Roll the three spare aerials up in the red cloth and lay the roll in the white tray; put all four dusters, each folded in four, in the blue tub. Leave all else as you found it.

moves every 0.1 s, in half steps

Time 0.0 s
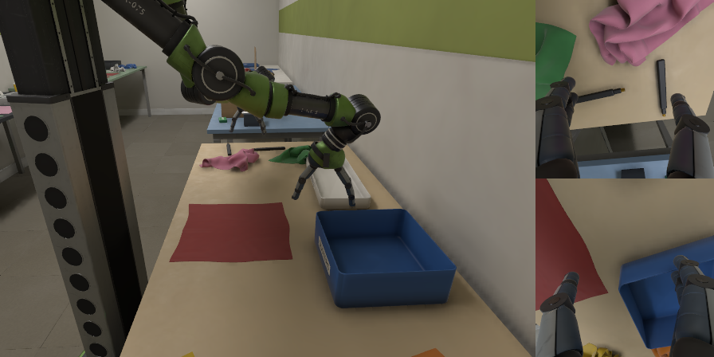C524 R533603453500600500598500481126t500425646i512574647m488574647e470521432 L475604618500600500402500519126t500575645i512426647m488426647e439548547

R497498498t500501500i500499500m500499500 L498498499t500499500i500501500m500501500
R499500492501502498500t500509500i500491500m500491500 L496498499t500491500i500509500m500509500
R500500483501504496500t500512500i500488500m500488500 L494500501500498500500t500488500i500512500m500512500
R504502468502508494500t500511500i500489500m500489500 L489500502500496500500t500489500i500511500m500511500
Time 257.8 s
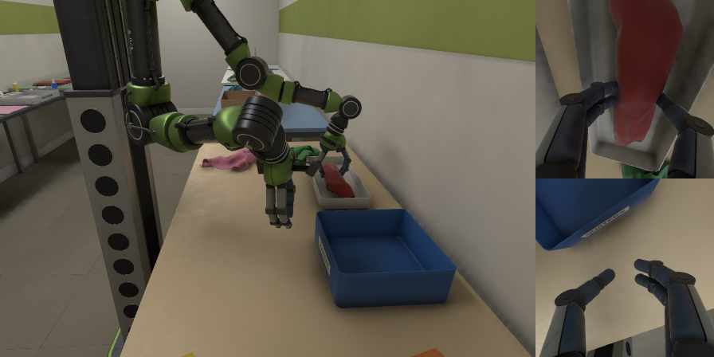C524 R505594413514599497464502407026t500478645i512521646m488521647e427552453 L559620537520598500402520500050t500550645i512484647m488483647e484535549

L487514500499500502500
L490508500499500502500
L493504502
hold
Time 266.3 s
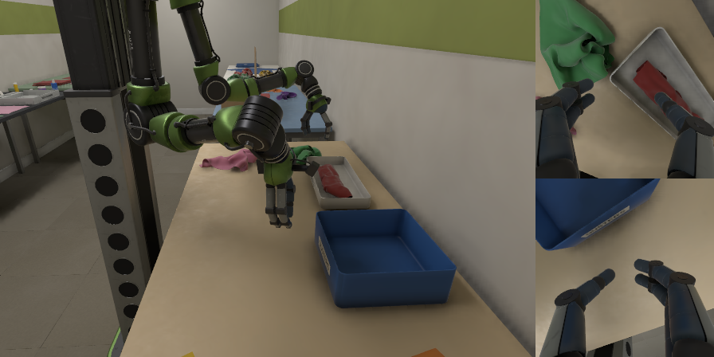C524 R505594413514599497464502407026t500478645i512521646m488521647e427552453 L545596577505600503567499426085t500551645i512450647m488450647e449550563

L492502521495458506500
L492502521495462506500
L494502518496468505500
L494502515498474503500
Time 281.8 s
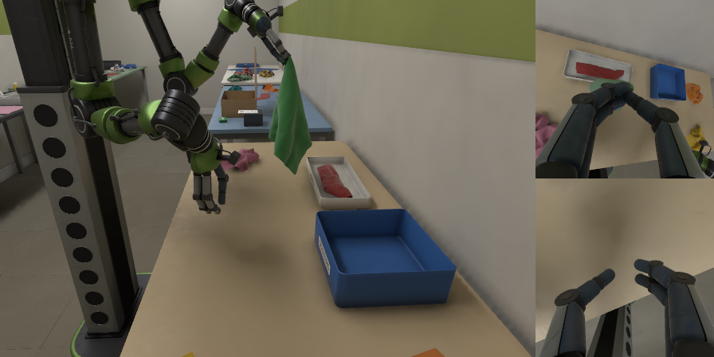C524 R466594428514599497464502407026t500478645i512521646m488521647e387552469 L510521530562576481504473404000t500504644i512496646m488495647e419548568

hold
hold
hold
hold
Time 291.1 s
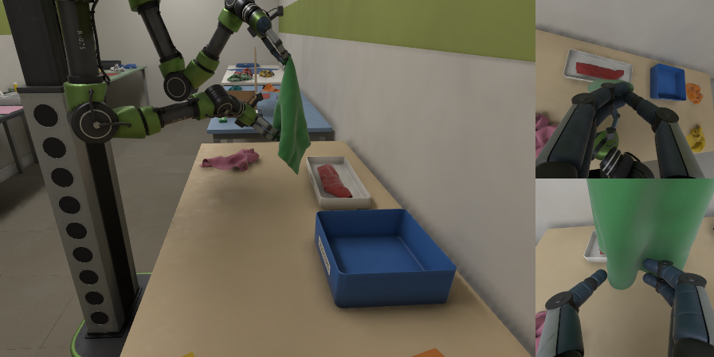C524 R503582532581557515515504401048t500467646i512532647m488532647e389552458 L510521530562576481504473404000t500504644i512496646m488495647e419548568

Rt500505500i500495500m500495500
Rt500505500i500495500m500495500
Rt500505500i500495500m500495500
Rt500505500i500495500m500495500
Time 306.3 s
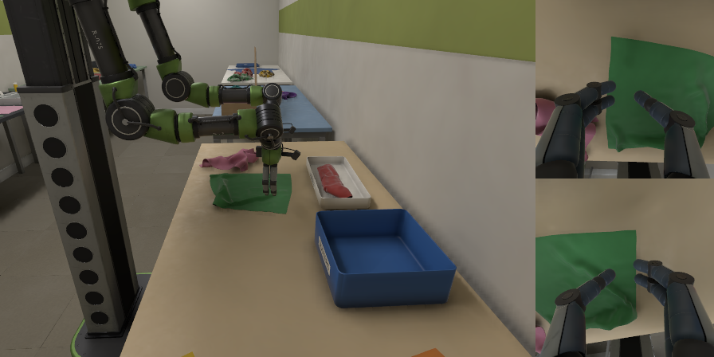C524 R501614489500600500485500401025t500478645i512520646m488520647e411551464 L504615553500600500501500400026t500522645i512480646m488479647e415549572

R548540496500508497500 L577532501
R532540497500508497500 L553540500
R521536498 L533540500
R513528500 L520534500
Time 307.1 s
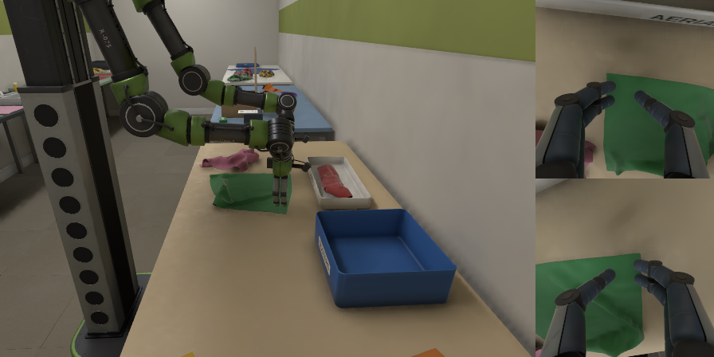C524 R507623489500600500480500402025t500478645i512520646m488520647e419549464 L514623553500600500501500400026t500522645i512480646m488479647e431544572

hold
hold
R498508499 L500508500
R498518499 L502518501
R498524499 L503524502
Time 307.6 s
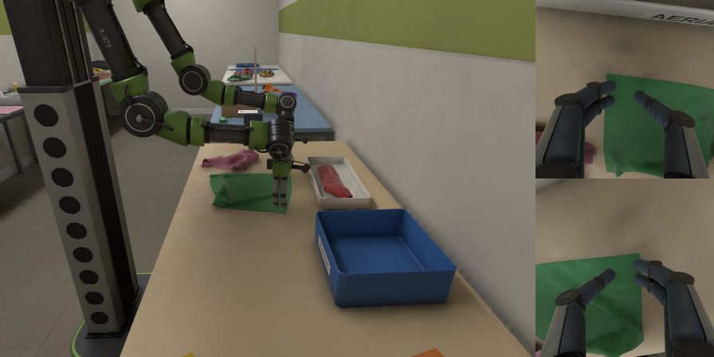C524 R507624488501600500480500402025t500478645i512520646m488520647e419549464 L515624553501600500501500400026t500522645i512480646m488479647e431543572

R497524500 L503524502
L500516503
R497508500
hold
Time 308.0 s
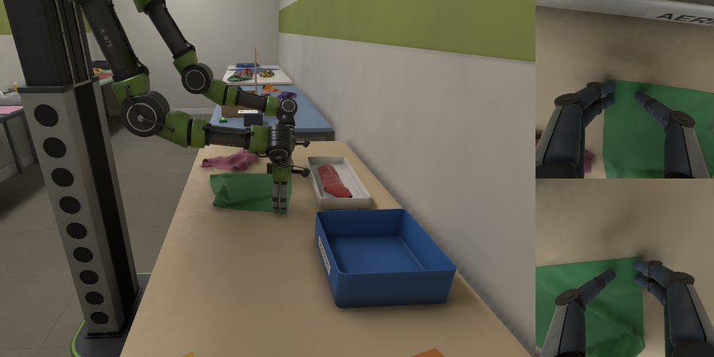C524 R507627488500600500480500402025t500478645i512520646m488520647e420549464 L515628553500600500501500400026t500522645i512480646m488479647e433542572

hold
R498498499
hold
L498500499
R498500499 L498502499
R497504500 L498504499
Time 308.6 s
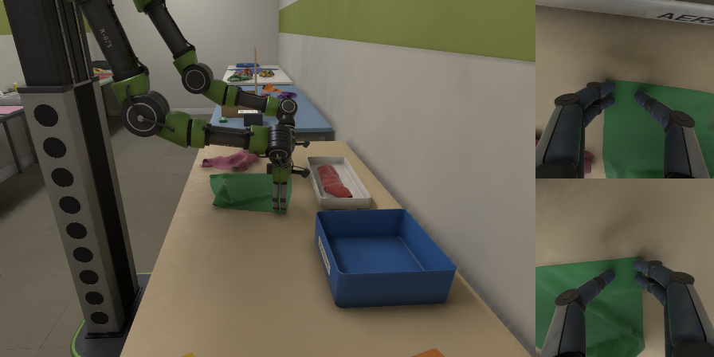C524 R507627488501600500481500402025t500478645i512520646m488520647e420549464 L515628553501600500501500400026t500522645i512480646m488479646e433542572

R497506500
L497504500t500498500i500501500m500502500
R500506500 Lt500494498i500504499m500505499
Lt500491497i500507498m500507498
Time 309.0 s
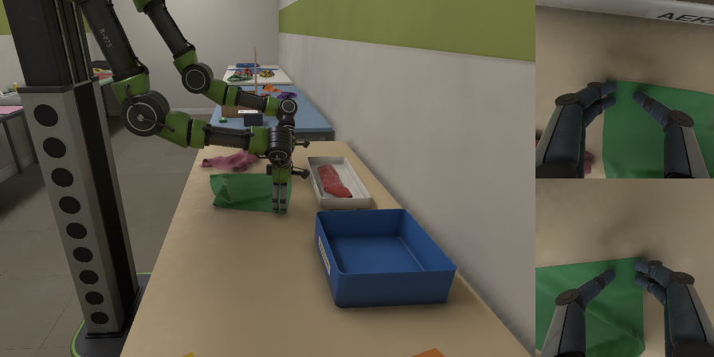C524 R507628488501600500480500402024t500479645i512520646m488520646e420549464 L515628553501600500501500400020t500519644i512481646m488482646e434542572

hold
Lt500498500i500503500m500502500
Ri500501500 Lt500501501i500500501
Rm500501500 Lt500503502m500498502
Li500498501
Rt500503500i500497500m500497500 Lt500500501i500500501m500500501
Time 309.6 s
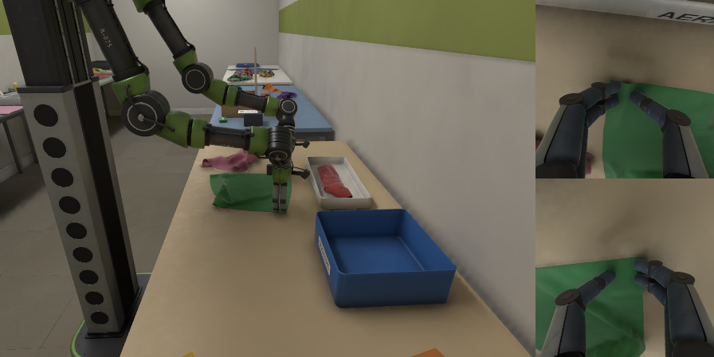C524 R507628488501600500481500402024t500479645i512520646m488520646e420549464 L515628553501600500501500400013t500516644i512485645m488485645e434542572

R499504502t500504500i500496500 L498502496t500491497i500507498m500507498
R499504504m500496500 Lt500481491i500515494m500514494
R498504506t500504500i500496500m500496500 L498504493t500477487i500519492m500519492
R498504506t500504501i500496501m500496501 L499502492t500482490m500515494
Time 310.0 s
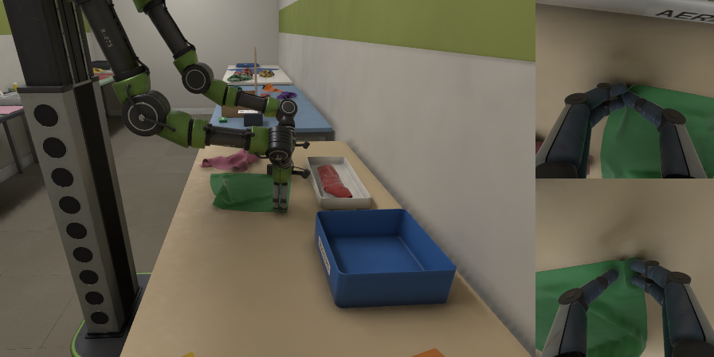C524 R508628489501600500481500402015t500483645i512516646m488516646e421549464 L515629552500600500501500400000t500505640i512494642m488494642e434542572

R498502506 L499500492t500485492i500513495
R498504506t500504500i500496500m500496500 L498502493
R498504506t500505500i500495500m500495500 L498504493t500485492m500513495
R498504506t500505500i500495500m500495500 L498504493t500484492i500512494
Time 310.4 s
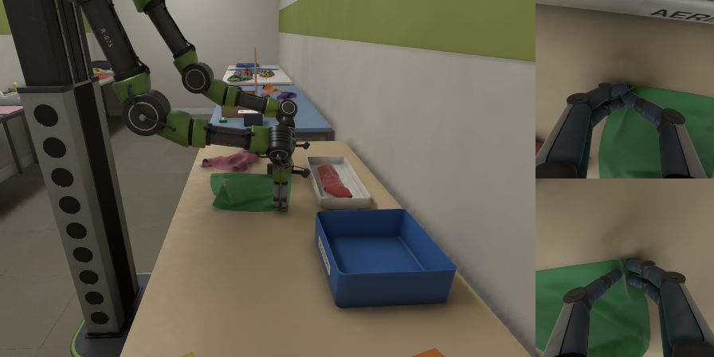C524 R508628490501600500481500402006t500488645i512511647m488511646e421549465 L515629551501600500501500400000t500505640i512495643m488494643e434542571

R498504506t500505500i500495500m500496500 Lm500513494
Rt500505500i500495500m500495500 L498504496i500513494
Rt500505500i500495500m500495500 Lt500484491m500514494
Rt500505500i500495500
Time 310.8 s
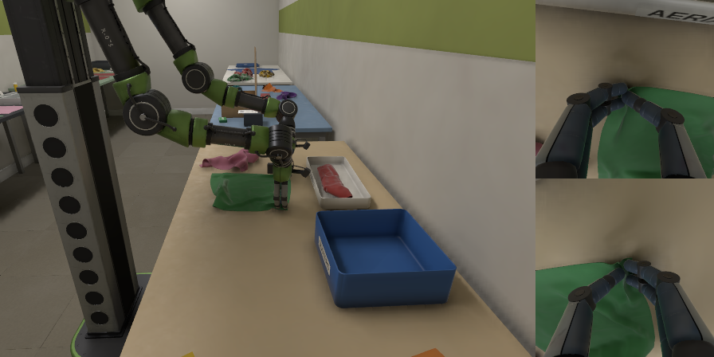C524 R508628491501600500480500402000t500492646i512507647m488508647e421549465 L515629551501600500501500400000t500505640i512495643m488494643e434542571

Rt500500499i500494500m500494500
Rt500500499i500493499m500499499
Rt500513494i500490495m500490495
Rt500524488i500484491m500484492
Rt500531482i500479487m500477488
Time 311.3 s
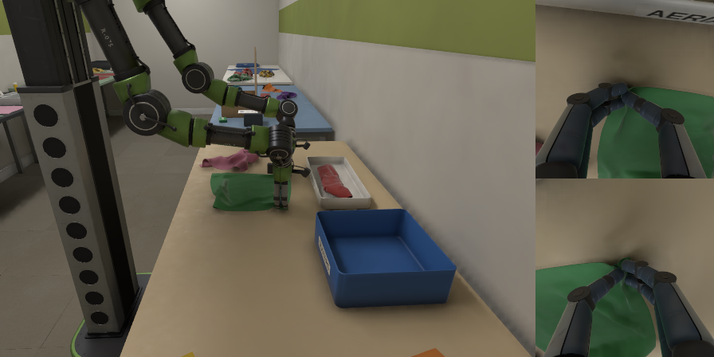C524 R508628491501600500480500402000t500492646i512505647m488506647e421549465 L515629551501600500501500400000t500505640i512495643m488494643e434542571

hold
Rm500478488
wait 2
R498492499 L497494500
R498480499500498500500 L497480500501500498500
R503460500500496497500 L497462500500500497500
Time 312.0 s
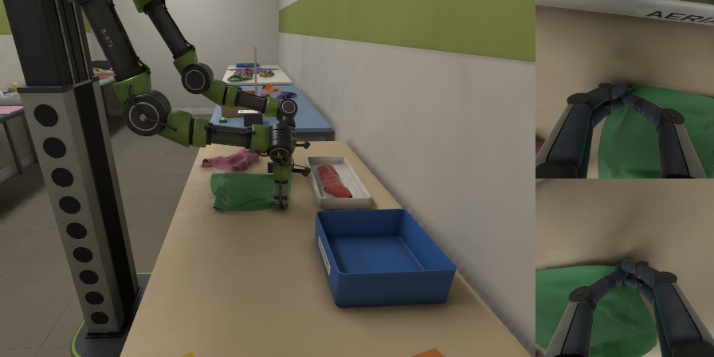C524 R508626491501600500481500402000t500493645i512504647m488506646e421549465 L515627551501600500501500400000t500505641i512495643m488494644e433542571

R504442501499494494500 L498442499501500496500t500483491
R506422502500492493500 L498422499500500493500i500514493
R508408503500490490500 L498408499500500490500m500514493
R512396501500488487500 L500394500500498487500m500515493
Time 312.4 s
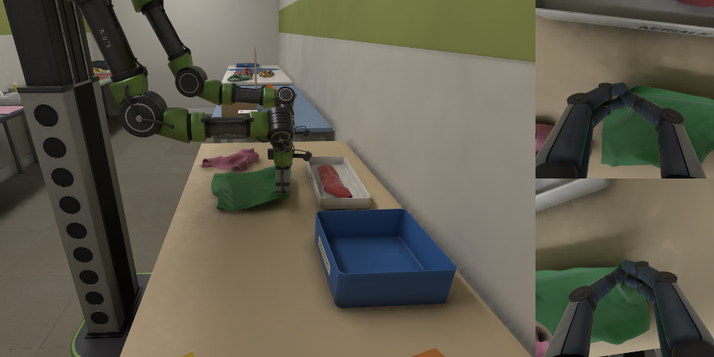C524 R510614491505600500486501401000t500493645i512504647m488506646e418550465 L516615550505600500501500400000t500504641i512495644m488494644e428545571

R516388502499488484500 L500386500501498486500t500483490
R520384500499488482500 L500380500500498483500
R520382500499488482500 L500380500500498480500
R520382500500488480500 L500380500500496480500
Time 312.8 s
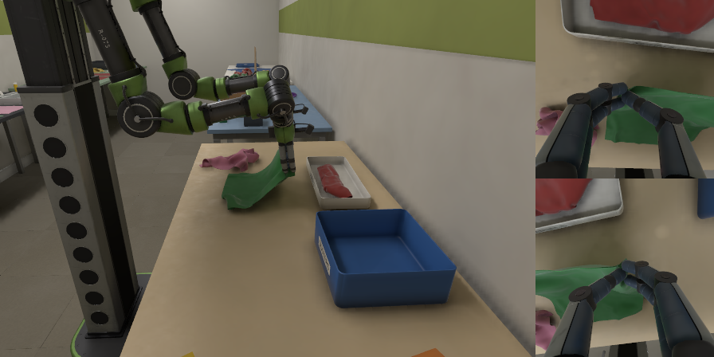C524 R513595491516599500493501400000t500493645i512504647m488506646e417550465 L516596550515599500502500400000t500504641i512495643m488494644e421547571

R520380500498488479500 L502380501501496478500
R520380500498488479500 L503380500501496478500
R522380501498490476500 L503380500501498476500
R522382501499492474500 L507380500502498474500
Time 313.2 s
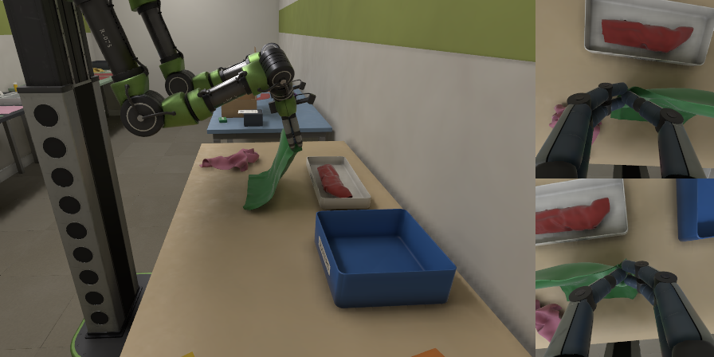C524 R517575491528596501499501400000t500493645i512504647m488506646e419549465 L517576551528596501504500400000t500504641i512495643m488494644e419548571

R520384500499494472500 L507382500500500473500
R517392500499494472500 L507390500500500473500
R514402501499494474500 L507400500501500476500
R512416501498496479500 L507416500501500478500
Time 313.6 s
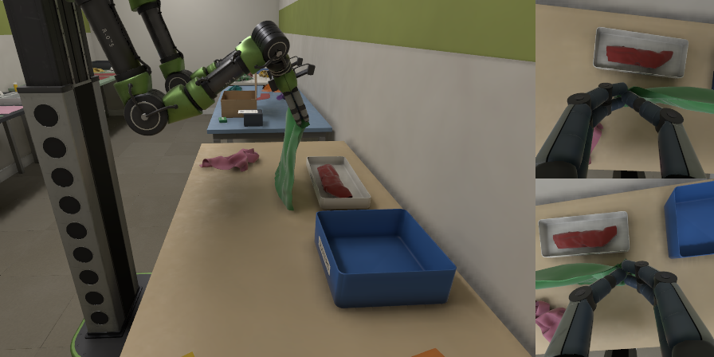C524 R521558492542591502503501400000t500493645i512504647m488506646e422549465 L519558551542591502504500400000t500504641i512495643m488494644e419548571

R512430501499496482500 L506428499502500481500
R510446500499498484500 L504446501501500486500
R507460500 L502458501501500488500
R503474500500498493500
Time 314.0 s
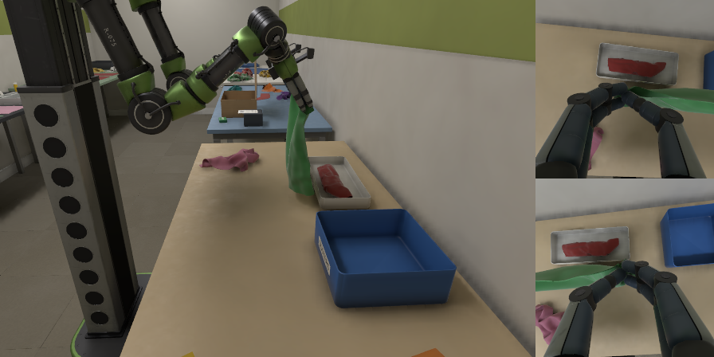C524 R523549492549587502504500400000t500493645i512504647m488506646e424548465 L520549551549587502504500400000t500504641i512495643m488494644e420548571

hold
L498494499
R497498500500500500500
R497500500
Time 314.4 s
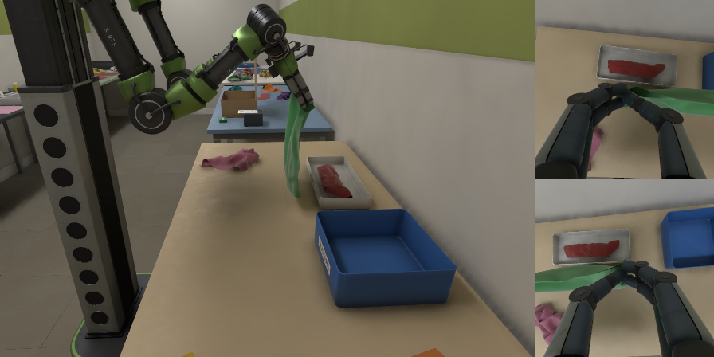C524 R523548492550586502505500400000t500493645i512504647m488506646e424548465 L521548551550587502504500400000t500504641i512495643m488494644e420548571

hold
L497500500
hold
hold
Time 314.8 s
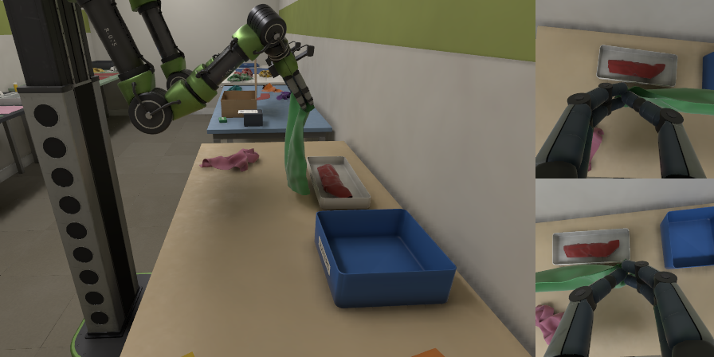C524 R523548492550586502504500400000t500493645i512504647m488506646e424548465 L520548551550587502504500400000t500504641i512495643m488494644e420548571

hold
hold
hold
hold
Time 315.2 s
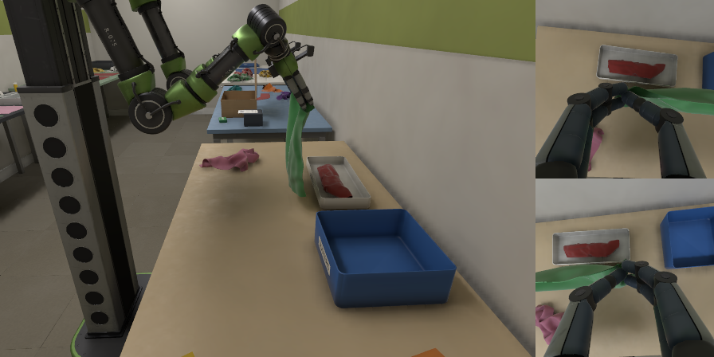C524 R523548492550586502504500400000t500493645i512504647m488506646e424548465 L520548551550587502504500400000t500504641i512495643m488494644e420548571

hold
hold
hold
L497500500
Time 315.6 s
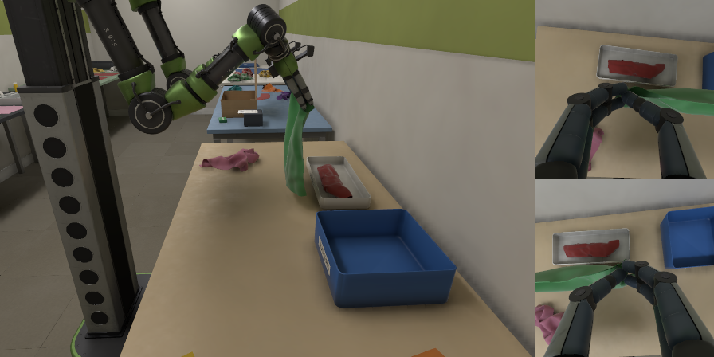C524 R523548492550586502504500400000t500493645i512504647m488506646e424548465 L520548551550587502504500400000t500504641i512495643m488494644e420548571

R497506500 L497506500499500502500
R496516499500500503500 L497516500
R493530500500500507500 L494528501499500504500
R490538500498500509500 L490538500500500507500
